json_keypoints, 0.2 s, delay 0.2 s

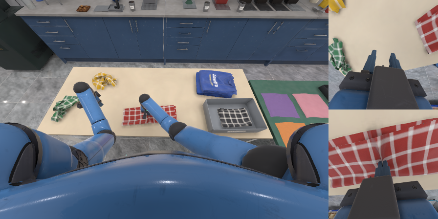R 495 129 39, 2 0 -100, 8 -100 0, 2. L 525 492 162, 18 14 -97, -63 -74 -22, 40. Base. Head 0 62. Camera 95 0 867, 47 0 -88, 0 -100 0
{"right": {"points": [492.3, 129.2, 159.2, 494.1, 140.5, 39.3, 495.8, 118.3, 39.3]}, "left": {"points": [504.0, 475.7, 279.1, 506.4, 470.2, 155.6, 544.3, 514.6, 168.8]}, "base": [0.0, 0.0, 0.000], "head": [0.002, 1.083]}

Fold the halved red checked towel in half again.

{"right": {"points": [491.9, 129.2, 192.4, 493.6, 139.1, 72.4, 495.1, 119.2, 72.4]}, "left": {"points": [504.0, 475.6, 279.2, 506.4, 470.1, 155.6, 544.3, 514.6, 168.9]}, "base": [0.1, 0.0, 0.000]}
